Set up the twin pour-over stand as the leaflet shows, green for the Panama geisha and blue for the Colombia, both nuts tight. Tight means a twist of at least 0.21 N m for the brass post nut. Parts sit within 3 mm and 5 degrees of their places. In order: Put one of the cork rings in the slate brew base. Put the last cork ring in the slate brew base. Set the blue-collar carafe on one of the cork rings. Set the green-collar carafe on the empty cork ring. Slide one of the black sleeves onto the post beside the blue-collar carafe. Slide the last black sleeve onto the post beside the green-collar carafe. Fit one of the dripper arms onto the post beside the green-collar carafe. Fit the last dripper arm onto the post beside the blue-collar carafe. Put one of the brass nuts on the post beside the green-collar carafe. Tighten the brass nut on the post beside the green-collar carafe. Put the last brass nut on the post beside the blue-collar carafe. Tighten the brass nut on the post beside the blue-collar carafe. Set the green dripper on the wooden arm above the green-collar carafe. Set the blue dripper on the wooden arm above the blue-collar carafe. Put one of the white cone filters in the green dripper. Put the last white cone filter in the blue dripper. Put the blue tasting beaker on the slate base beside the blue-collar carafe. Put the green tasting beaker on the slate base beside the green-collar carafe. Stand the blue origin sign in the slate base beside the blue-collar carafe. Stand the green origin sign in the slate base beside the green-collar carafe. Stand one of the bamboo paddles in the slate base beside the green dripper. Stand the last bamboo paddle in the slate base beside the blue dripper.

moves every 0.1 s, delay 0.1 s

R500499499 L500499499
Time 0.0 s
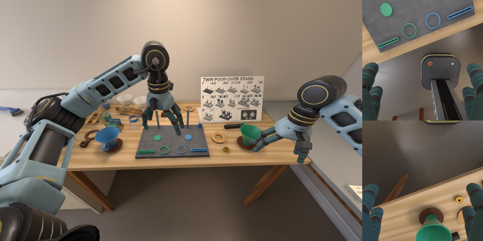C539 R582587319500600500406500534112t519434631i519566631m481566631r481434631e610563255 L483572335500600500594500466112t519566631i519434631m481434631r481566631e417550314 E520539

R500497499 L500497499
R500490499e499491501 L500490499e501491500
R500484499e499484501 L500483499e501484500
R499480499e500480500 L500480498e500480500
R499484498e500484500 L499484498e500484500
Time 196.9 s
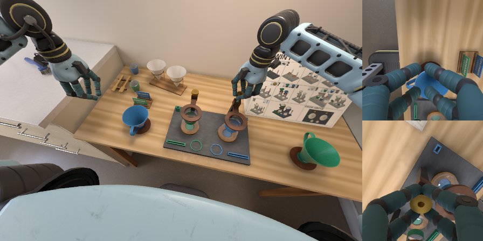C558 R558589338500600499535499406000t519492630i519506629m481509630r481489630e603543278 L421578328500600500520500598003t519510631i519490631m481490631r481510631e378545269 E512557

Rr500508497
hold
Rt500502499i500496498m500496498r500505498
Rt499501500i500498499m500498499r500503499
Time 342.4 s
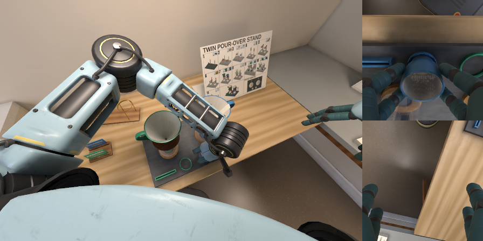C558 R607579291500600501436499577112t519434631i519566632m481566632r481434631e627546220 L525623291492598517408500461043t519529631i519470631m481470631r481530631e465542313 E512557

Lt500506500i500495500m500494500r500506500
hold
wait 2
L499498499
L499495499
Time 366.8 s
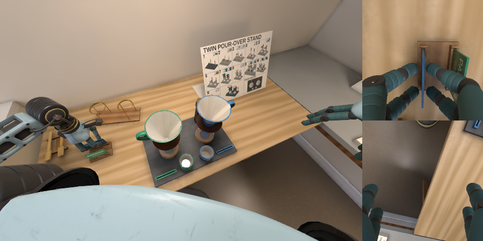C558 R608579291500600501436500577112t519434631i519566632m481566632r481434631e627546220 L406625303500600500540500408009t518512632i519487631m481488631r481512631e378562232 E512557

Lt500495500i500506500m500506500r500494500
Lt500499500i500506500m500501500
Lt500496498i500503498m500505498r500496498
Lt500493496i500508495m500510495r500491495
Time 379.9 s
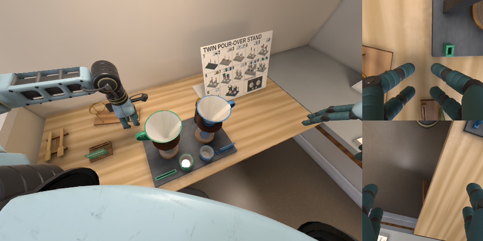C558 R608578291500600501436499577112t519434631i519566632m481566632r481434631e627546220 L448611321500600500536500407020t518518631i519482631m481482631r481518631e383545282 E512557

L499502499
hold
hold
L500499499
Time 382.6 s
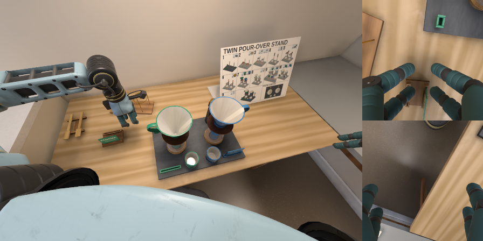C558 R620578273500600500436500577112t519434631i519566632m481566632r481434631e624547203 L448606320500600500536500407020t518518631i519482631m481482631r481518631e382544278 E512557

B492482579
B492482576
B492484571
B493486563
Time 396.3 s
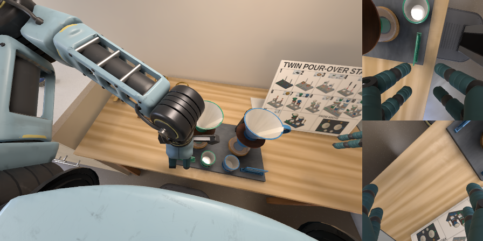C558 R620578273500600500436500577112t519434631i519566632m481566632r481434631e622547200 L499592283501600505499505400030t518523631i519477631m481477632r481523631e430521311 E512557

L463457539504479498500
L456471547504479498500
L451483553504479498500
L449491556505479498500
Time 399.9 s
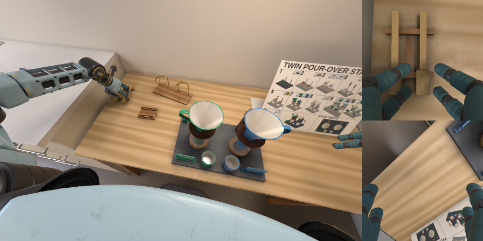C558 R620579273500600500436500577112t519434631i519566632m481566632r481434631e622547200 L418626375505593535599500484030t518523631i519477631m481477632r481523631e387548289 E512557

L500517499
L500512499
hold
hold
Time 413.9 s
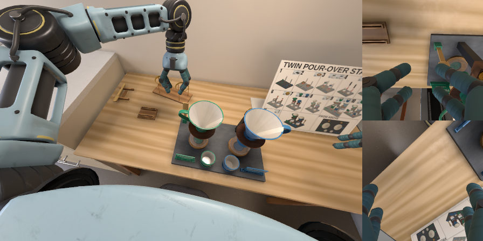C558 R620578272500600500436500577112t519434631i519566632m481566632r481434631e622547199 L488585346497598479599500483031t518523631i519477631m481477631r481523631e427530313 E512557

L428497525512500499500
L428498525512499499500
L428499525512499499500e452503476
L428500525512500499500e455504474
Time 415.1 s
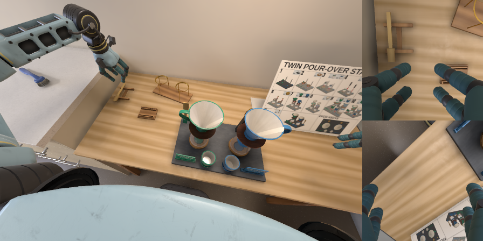C558 R620578273500600500436500577112t519434631i519566632m481566632r481434631e622547200 L427593369503599516599500484030t518523631i519477632m481477631r481523631e391538293 E512557

L450553517513500499500
L454554515512500498500
L462550512511500499500
L470544509509500499500
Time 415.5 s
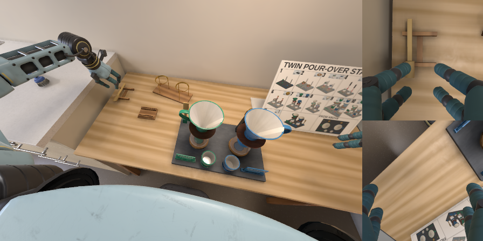C558 R620578273500600500436500577112t519434631i519566632m481566632r481434631e622547200 L410611375505595530599500485030t518523631i519477632m481477631r481523631e386545287 E512557

L480533506
L489523503504500500500
hold
L499506500
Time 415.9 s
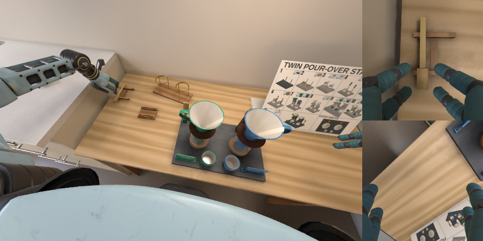C558 R620578273500600500436500577112t519434631i519566632m481566632r481434631e622547200 L405619377505594534599500485030t518523631i519477632m481477631r481523631e385548286 E512557

hold
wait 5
L501499499
hold
hold
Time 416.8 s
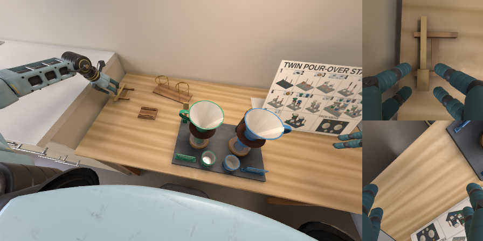C558 R620578273500600500436500577112t519434631i519566632m481566632r481434631e622547200 L405620377505594535599500485030t518523631i519477632m481477631r481523631e385548286 E512557

hold
L500507499501500499500
L500515499
L500526498e503503506
L500530498e505503508
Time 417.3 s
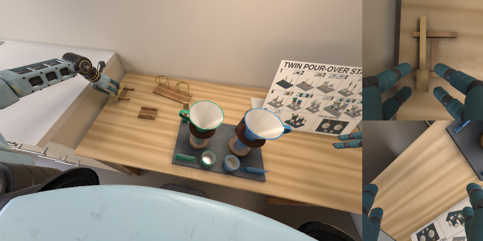C558 R620578273500600500436500577112t519434631i519566632m481566632r481434631e622547200 L406623377506593536599500485030t518523631i519477632m481477631r481523631e385549287 E512557

L500527499
L500520499
L500511499
hold
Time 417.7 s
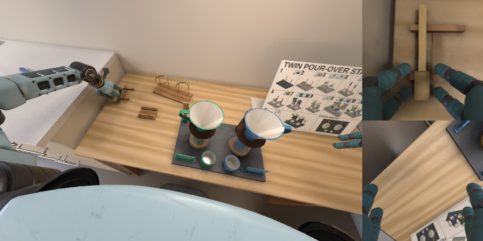C558 R620578273500600500436500577112t519434631i519566632m481566632r481434631e622547200 L406630377506593536599500485030t518523631i519477632m481477631r481523631e387549288 E512557

hold
L500500499
hold
hold
Lm500501500r500499500
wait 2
Lm500501500r500499500
hold
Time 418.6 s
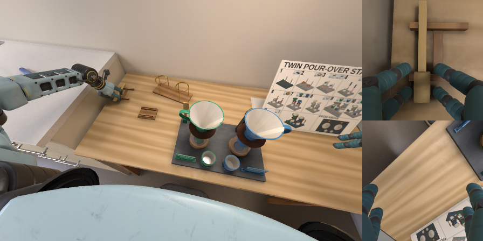C558 R620578273500600500436500577112t519434631i519566632m481566632r481434631e622547200 L406632377506593536599500485030t518523631i519477632m481478631r481522631e387550289 E512557

Lm500501500r500499500
hold
Lm500501500r500499500
hold
Lm500501500r500499500
hold
Lm500501500r500499500
hold
Lm500501500r500499500
Lm500501500
Lr500499500
Lm500501500
Lr500499500
hold
Lm500501500
Lr500499500
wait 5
Lm500502500r500498500
hold
hold
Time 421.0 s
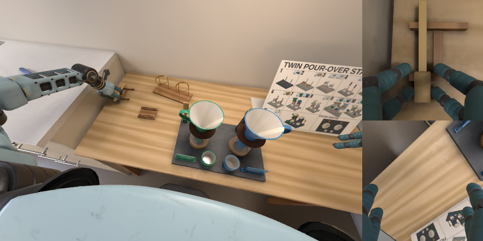C558 R620578273500600500436500577112t519434631i519566632m481566632r481434631e622547200 L406632377506593536599500485030t518523631i519477632m481481631r481519631e387550289 E512557

hold
Lm500502500r500498500
hold
hold
L500495499r500498500
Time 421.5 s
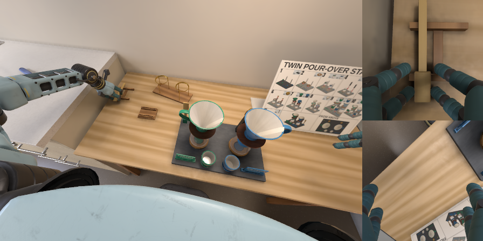C558 R620578273500600500436500577112t519434631i519566632m481566632r481434631e622547200 L406632377506593536599500485030t518523631i519477632m481481631r481519631e387550289 E512557

L500489500m500503500
L501477503
L501465507
L502452513
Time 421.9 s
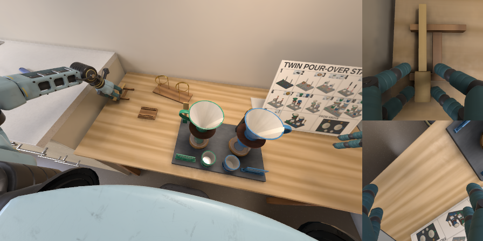C558 R620578273500600500436500577112t519434631i519566632m481566632r481434631e622547200 L406629377506593536599500485030t518523631i519477632m481481632r481519632e387549288 E512557

L503443520
L505438527
L506437532
L507440535
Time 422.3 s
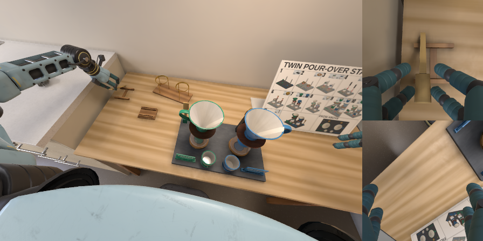C558 R620578273500600500436500577112t519434631i519566632m481566632r481434631e622547200 L407611384506593536599500485030t518523631i519477632m481482632r481519632e389545291 E512557

L507445535
L505457529
L504469521
L502482511
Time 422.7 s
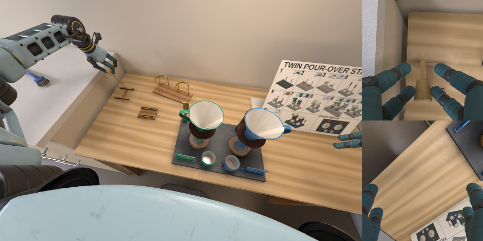C558 R620578272500600500436500577112t519434631i519566632m481566632r481434631e622547199 L408596393506593535599499485030t518523631i519477632m481482632r481519632e395541298 E512557

L501491505
hold
hold
hold
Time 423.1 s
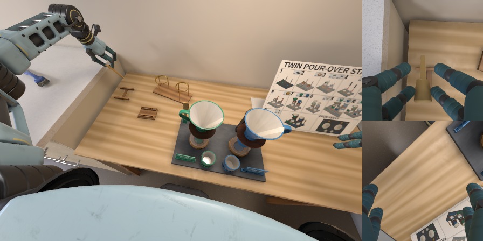C558 R620578272500600500436500577112t519434631i519566632m481566632r481434631e622547199 L409592397506593536599500485030t518523631i519477632m481482632r481519632e399540301 E512557

hold
hold
hold
L499499498
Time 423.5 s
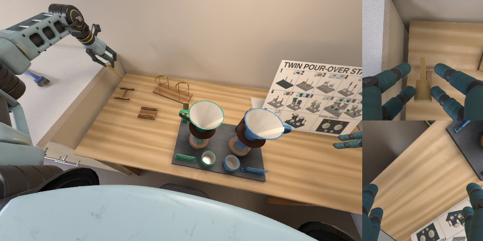C558 R620578272500600500436500577112t519434631i519566632m481566632r481434631e622547199 L409592397506593536599500485030t518523631i519477632m481482632r481519632e398540301 E512557

hold
L499499499
hold
hold
hold
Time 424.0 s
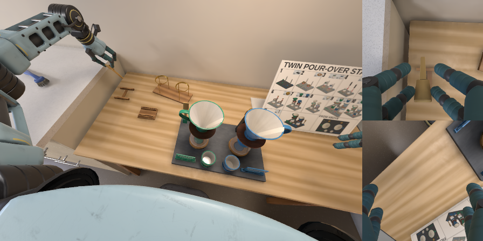C558 R620578272500600500436500577112t519434631i519566632m481566632r481434631e622547199 L409592397506593536599500485030t518523631i519477632m481482632r481519632e398540300 E512557

L500499494499500500500
L501497489497500500500
L504494478492500501500e496492495
L507491467487500502500
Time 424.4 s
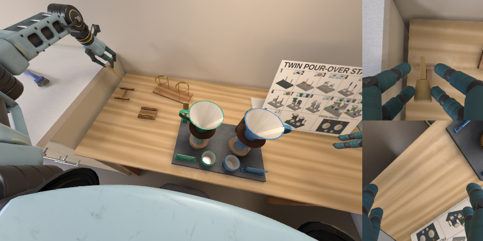C558 R620578272500600500436500577112t519434631i519566632m481566632r481434631e622547199 L409591395506594534599500485030t518523631i519477632m481482632r481519632e398540300 E512557

L509488456483500503500
L510487448480500503500
L510487447479500503500
L509488451480500503500
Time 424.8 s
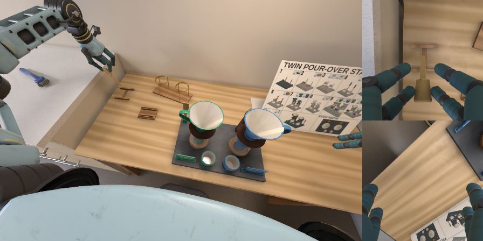C558 R620579272500600500436500577112t519434631i519566632m481566632r481434631e622547199 L412588380503599516599500485030t518523631i519477632m481482632r481519632e394537296 E512557

L507491462484500503500
L505493473488500502500
L502496484
L501498491
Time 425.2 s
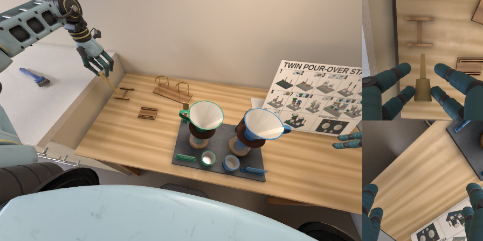C558 R620579273500600500436500577112t519434631i519566632m481566632r481434631e622547199 L414586370500600502599500485030t519523631i519477632m481482632r481519632e393536295 E512557

hold
hold
hold
hold
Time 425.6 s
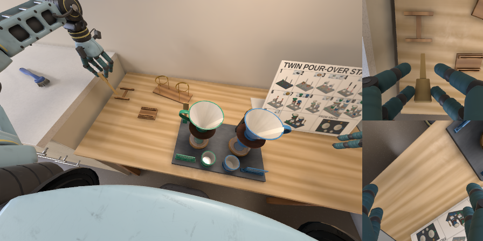C558 R620579272500600500436500577112t519434631i519566632m481566632r481434631e622547199 L414586369500600500599500485030t518523631i519477632m481482632r481519632e394536295 E512557

B500497500
B500488501
B500476501
B500463502
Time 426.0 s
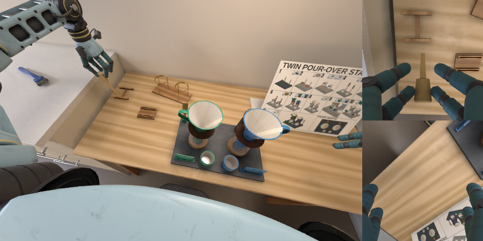C558 R620578272500600500436500577112t519434631i519566632m481566632r481434631e623547199 L414586369501600500599499485030t518523631i519477632m481482632r481519632e394536295 E512557

B501452502
B501443502
B501438502
B500436502
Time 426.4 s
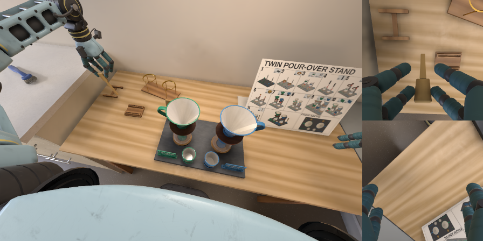C558 R620579272500600500436500577112t519434631i519566632m481566632r481434631e619547200 L414586369500600500599500485030t518523631i519477632m481482632r481519632e391536296 E512557

B500437503
B500440502
B501447502
B501457502
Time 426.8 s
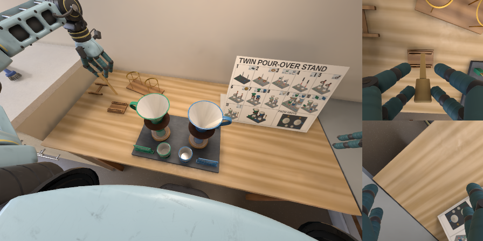C558 R620579273500600500436500577112t519434631i519566632m481566632r481434631e619547200 L414585369500600500599500485030t518523631i519477632m481482632r481519632e390536296 E512557

B500468502
B500481501
hold
hold
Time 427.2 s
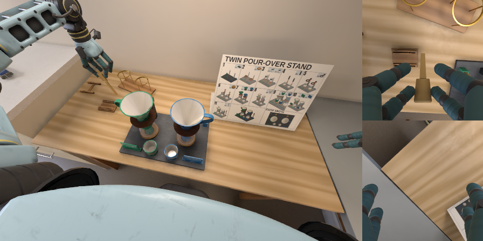C558 R619579273500600500436500577112t519434631i519566632m481566632r481434631e620547200 L413585369500600500599500485030t518523631i519477632m481482632r481519632e392536295 E512557

hold
hold
hold
hold
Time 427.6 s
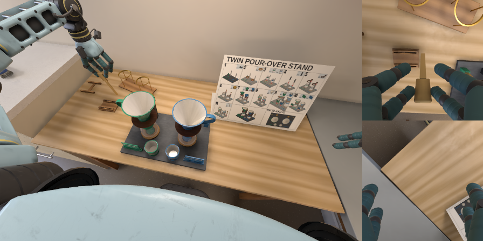C558 R620578272500600500436500577112t519434631i519566632m481566632r481434631e623547199 L414586369500600500599500485030t518523631i519477632m481482632r481519632e394536295 E512557

hold
hold
L502496498
L507490497
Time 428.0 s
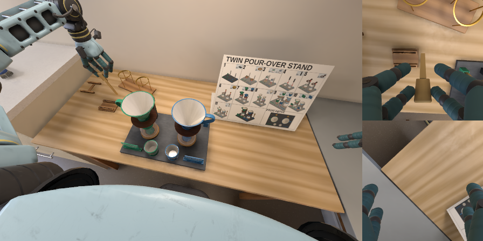C558 R620578272500600500436500577112t519434631i519566632m481566632r481434631e622547199 L414586369500600500599500485030t518523631i519477632m481482632r481519632e394536295 E512557

L515479494
L523468492
L532457489499501500500
L539449487
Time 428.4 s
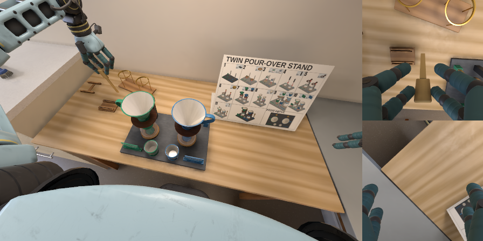C558 R620578272500600500436500577112t519434631i519566632m481566632r481434631e622547199 L419579367500600500599500485030t518523631i519477632m481482632r481519632e394534295 E512557

L545444485
L549443484499501500500
L553447482
L557452481499501500500e527474510
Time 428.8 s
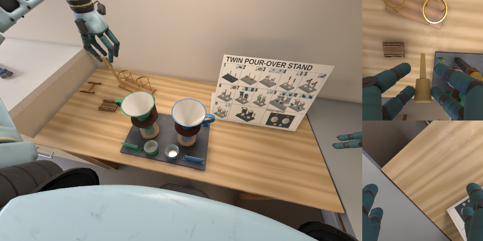C558 R620579272500600500436500577112t519434631i519566632m481566632r481434631e622547199 L432562364500600500599500484030t518523631i519477632m481482632r481519632e398528297 E512557

L561460480499501500500e529475510
L565468479499501500500e532477511
L569477478499501500500e534481512
L571484477e536484513
